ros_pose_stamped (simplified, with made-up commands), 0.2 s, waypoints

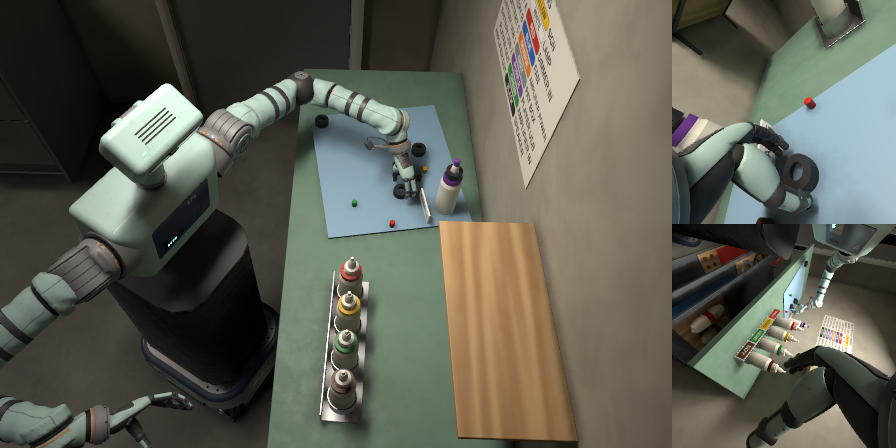R 406 -376 247, 84 9 -53, -10 99 0, 81, tips 13 -10 103, 18 89 104, 3 90 105. L 447 512 41, 0 0 -100, -88 48 0, 58, tips 13 -4 104, 20 -75 105, 5 -75 105. Base. Camera 791 -420 1306, -29 47 -83, 85 53 0
right_pose: {position: {x: 0.4056, y: -0.3765, z: 0.2473}, orientation: {x: -0.046, y: 0.873, z: 0.025, w: 0.484}}
right_gripper: {position: 0.0806}
right_thumb: {thumb_x: 0.0127, thumb_y: -0.0104, thumb_z: 0.1033}
right_index: {index_x: 0.0178, index_y: 0.0890, index_z: 0.1043}
right_middle: {middle_x: 0.0034, middle_y: 0.0897, middle_z: 0.1053}
left_pose: {position: {x: 0.4468, y: 0.5121, z: 0.0412}, orientation: {x: 0.510, y: -0.860, z: -0.001, w: 0.000}}
left_gripper: {position: 0.0583}
left_thumb: {thumb_x: 0.0126, thumb_y: -0.0038, thumb_z: 0.1044}
left_index: {index_x: 0.0197, index_y: -0.0747, index_z: 0.1054}
left_middle: {middle_x: 0.0055, middle_y: -0.0748, middle_z: 0.1051}
base: {forward: 0.0000, left: 0.0000, turn_left: 0.000}

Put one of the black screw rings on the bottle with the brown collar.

right_pose: {position: {x: 0.4056, y: -0.3764, z: 0.2474}, orientation: {x: -0.046, y: 0.873, z: 0.025, w: 0.484}}
right_thumb: {thumb_x: 0.0126, thumb_y: -0.0103, thumb_z: 0.1033}
right_middle: {middle_x: 0.0034, middle_y: 0.0896, middle_z: 0.1053}
left_pose: {position: {x: 0.4470, y: 0.5118, z: 0.0266}, orientation: {x: 0.510, y: -0.860, z: -0.001, w: -0.001}}
left_gripper: {position: 0.0587}
left_thumb: {thumb_x: 0.0127, thumb_y: -0.0041, thumb_z: 0.1041}
left_index: {index_x: 0.0197, index_y: -0.0748, index_z: 0.1054}
